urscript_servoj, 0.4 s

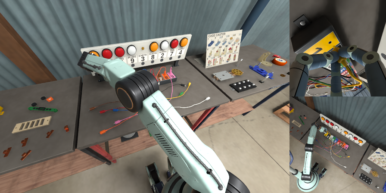R joints -28 46 48 -42 78 95, 641 178 91, 30 -50 -81, 45 -68 58, 4, tips 0 -6 141, 13 3 145, -11 2 144. Torso joints 160. Base. Head -18 50. Camera 54 186 567, 61 -20 -76, -31 -95 0
servoj([-0.4918, 0.8073, 0.8379, -0.7328, 1.3569, 1.6539])
rq_move(248)
set_thumb([0.000, -0.006, 0.141])
set_index([0.013, 0.003, 0.145])
set_middle([-0.011, 0.002, 0.144])
set_torso([0.160])
set_base([0.000, 0.000, 0.0000])
set_head([-0.3187, 0.8667])

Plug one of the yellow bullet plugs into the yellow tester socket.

servoj([-0.4929, 0.8765, 0.7365, -0.7268, 1.4372, 1.5931])
rq_move(231)
set_thumb([0.000, 0.006, 0.134])
set_index([-0.019, -0.007, 0.122])
set_middle([0.018, -0.007, 0.124])
set_base([0.000, 0.000, 0.0001])
set_head([-0.3174, 0.8660])
